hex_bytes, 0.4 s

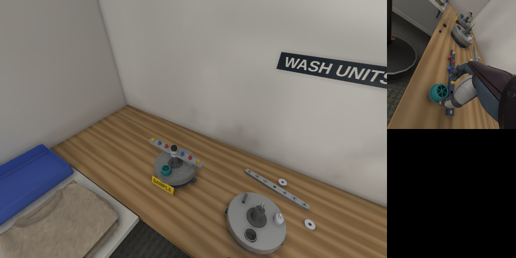R 547 613 -73, 0 100 1, -61 -1 79, 50, tips 13 8 105, 20 71 105, 6 71 106, -9 34 55, -18 33 50. Base. Camera 695, 0 63 78, 100 0 0

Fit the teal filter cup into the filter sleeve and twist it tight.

8027F98167FE8167E25EE800800800800800800800800800800800800800800800800800800
